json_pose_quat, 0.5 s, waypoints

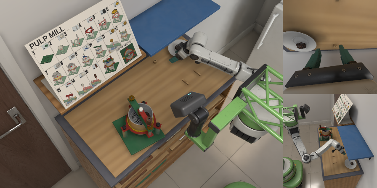R 887 -215 115, 49 14 -86, -26 97 1, 60. Base. Camera 259 621 1359, 39 -36 -85, -67 -74 0
{"arm": {"position": [0.887, -0.215, 0.115], "rotation": [0.261, -0.126, 0.956, 0.039], "gripper": 0.060}, "base": [0.000, 0.000, 0.000]}

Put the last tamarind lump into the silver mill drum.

{"arm": {"position": [0.953, -0.347, 0.067], "rotation": [0.300, -0.055, 0.952, 0.019]}}
